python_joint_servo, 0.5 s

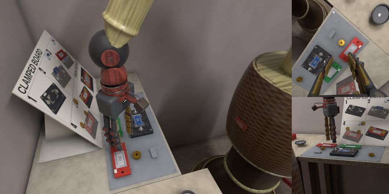R joints 0 46 0 104 0 31 46, 623 -1 62, -2 0 -100, 71 70 -1, 55. Torso joints 265. Camera 627 354 492, -17 -76 -63, -98 21 0
arm.servo_j([0.003, 0.796, 0.000, 1.822, -0.002, 0.534, 0.795])
arm.gripper.move(0.055)
torso.move(0.265)

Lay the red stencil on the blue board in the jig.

arm.servo_j([-0.036, 0.821, 0.015, 1.770, 0.016, 0.529, 1.517])
